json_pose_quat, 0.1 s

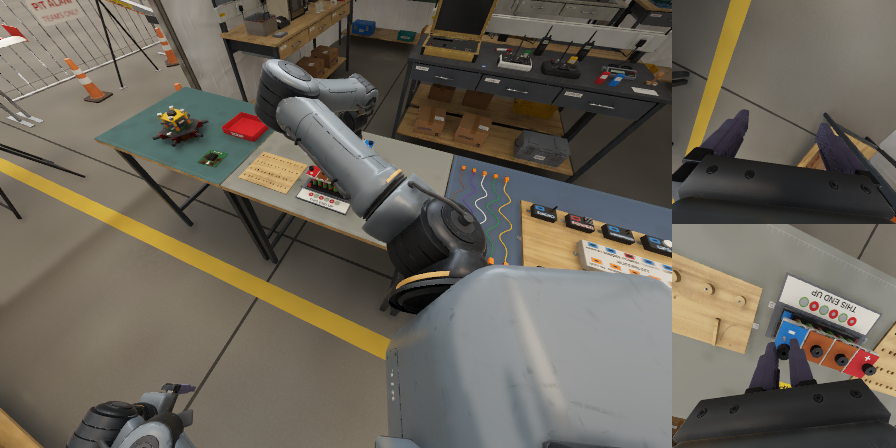R 168 -714 135, 0 0 -100, 98 21 0, 18. L 534 30 20, 0 0 -100, 0 100 0, 94. Base. Head -85 55. Camera 166 -72 715, 5 -57 -82, -100 -8 0
{"right": {"position": [0.168, -0.714, 0.135], "rotation": [0.000, -0.628, -0.778, -0.001], "gripper": 0.018}, "left": {"position": [0.534, 0.030, 0.020], "rotation": [0.000, 0.000, 1.000, 0.000], "gripper": 0.094}, "base": [0.000, 0.000, 0.000], "head": [-1.490, 0.964]}

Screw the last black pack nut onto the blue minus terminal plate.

{"right": {"position": [0.168, -0.714, 0.120], "gripper": 0.000}, "left": {"position": [0.533, 0.030, 0.020]}, "head": [-1.488, 0.964]}
